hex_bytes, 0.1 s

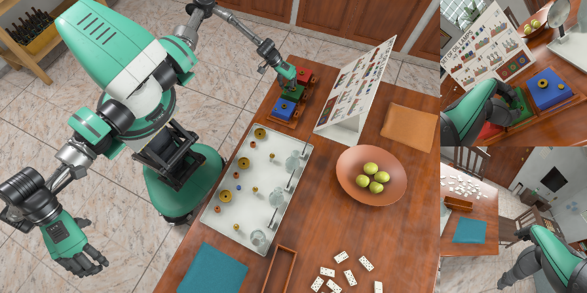R -378 657 97, 0 100 0, 53 0 -85, 96, tips 15 -12 123, 21 106 124, 4 106 125, -13 107 122, -28 104 102. L 207 1000 829, 5 100 -2, -90 6 43, 9, tips 16 -34 124, 24 -61 125, 6 -55 125, -10 -43 56, -22 -41 51. Base. Camera 1092, -9 88 47, 99 10 0

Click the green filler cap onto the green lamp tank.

80080080080080080000080080080080080080080080080080080080080080080080080282E800800800FFF800800800800800800800800800800800800800800800800800800
